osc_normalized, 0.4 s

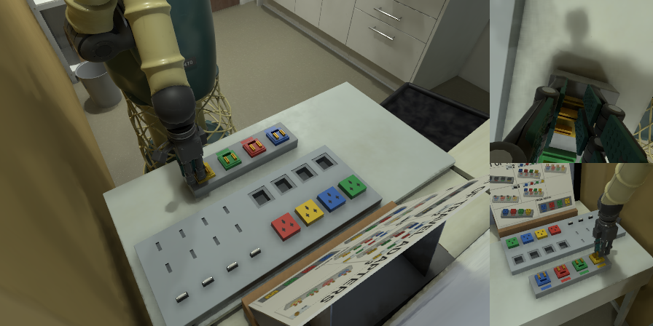R 565 -179 73, -1 0 -100, -100 4 1, 21. Camera 1062 -315 705, -55 32 -77, 55 84 -4

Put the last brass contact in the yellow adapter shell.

[0.002, 0.000, -0.036, 0.000, 0.000, 0.000, 1.00]
